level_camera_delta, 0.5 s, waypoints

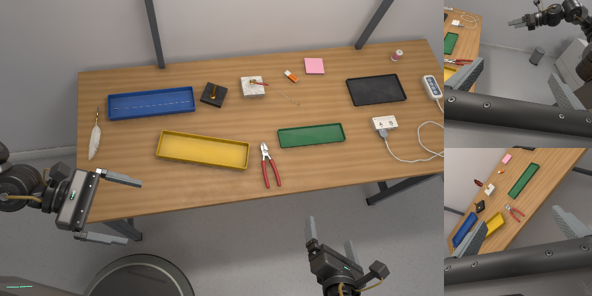R 289 745 98, 16 56 81, 84 36 -41, 110. L -156 643 128, 95 29 -14, -11 -12 -99, 110. Base. Camera 1060, 4 92 39, 100 -5 0

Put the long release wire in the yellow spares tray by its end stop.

R498500502500500500500 L498500500500500500500 B506500469
